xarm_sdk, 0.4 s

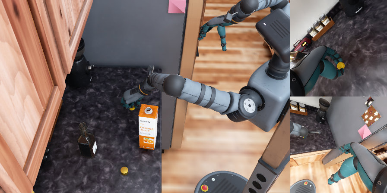R 328 45 380, -5 10 -99, 100 5 -4, 96, tips 15 -12 123, 21 106 124, 4 106 125, -13 107 122, -28 104 102. L 512 338 51, 0 0 -100, -71 -71 0, 21, tips 15 -28 124, 24 -64 126, 7 -65 125, -10 -40 64, -21 -39 58. Camera -217 924 1116, 50 -46 -73, -68 -74 0
right.set_servo_cartesian([327.5, 44.6, 379.9, -177.5, -5.9, 92.8])
right.set_gripper_position(850)
right.move_thumb(14.9, -12.0, 123.1)
right.move_index(21.1, 105.6, 124.2)
right.move_middle(3.9, 106.3, 125.3)
right.move_ring(-12.5, 106.7, 121.6)
right.move_little(-28.2, 104.3, 102.2)
left.set_servo_cartesian([511.9, 337.5, 50.9, -180.0, 0.0, -45.0])
left.set_gripper_position(186)
left.move_thumb(15.2, -28.3, 124.0)
left.move_index(23.8, -63.9, 125.5)
left.move_middle(6.6, -64.7, 125.1)
left.move_ring(-9.9, -40.4, 64.3)
left.move_little(-21.2, -39.4, 58.1)

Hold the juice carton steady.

right.set_servo_cartesian([338.2, 115.0, 335.4, -173.3, -19.9, 99.0])
left.set_servo_cartesian([479.1, 358.0, 132.9, -179.9, 0.2, -30.2])
left.set_gripper_position(48)
left.move_thumb(16.3, -38.6, 122.0)
left.move_index(22.8, -58.1, 123.6)
left.move_middle(6.5, -59.8, 124.3)
left.move_ring(-9.9, -40.4, 61.3)
left.move_little(-21.0, -39.7, 54.7)
